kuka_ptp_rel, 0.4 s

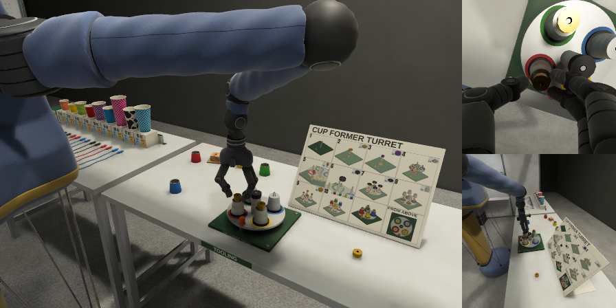R joints 101 61 -125 123 -66 -9 -141, 571 -389 125, 0 0 -100, 32 -95 0, 30, tips 0 -27 176, 15 26 178, -15 26 178. Torso joints 843. Base. Camera -248 -944 710, 75 53 -40, 57 -82 -2

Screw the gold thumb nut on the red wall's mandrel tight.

PTP_REL {A1 1.65, A2 0.01, A3 -1.88, A4 0.41, A5 1.01, A6 0.37, A7 -23.23}
GRIP(29.8)
SET_torso({t1 -3.4})
